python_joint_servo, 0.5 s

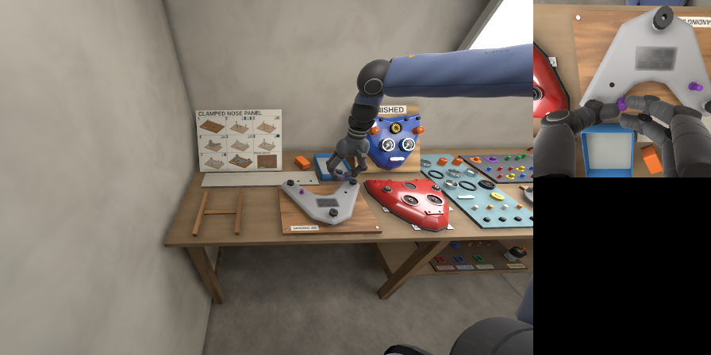R joints 127 58 -127 116 -78 15 65, 660 -413 124, 0 1 -100, 20 98 1, 2, tips 0 -15 159, 15 13 161, -15 7 158. Torso joints 622. Base. Camera 139 -22 598, 76 -13 -64, -17 -99 0
arm.servo_j([2.225, 1.013, -2.208, 2.028, -1.362, 0.262, 1.135])
arm.gripper.move(0.002)
arm.move_thumb(0.000, -0.015, 0.159)
arm.move_index(0.015, 0.013, 0.161)
arm.move_middle(-0.015, 0.007, 0.158)
torso.move(0.622)
base.move(0.000, 0.000, 0.000)

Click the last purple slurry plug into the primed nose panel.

arm.servo_j([2.247, 1.056, -2.218, 2.050, -1.389, 0.260, 1.132])
arm.gripper.move(0.000)
arm.move_thumb(0.000, -0.010, 0.156)
arm.move_index(0.015, 0.007, 0.157)
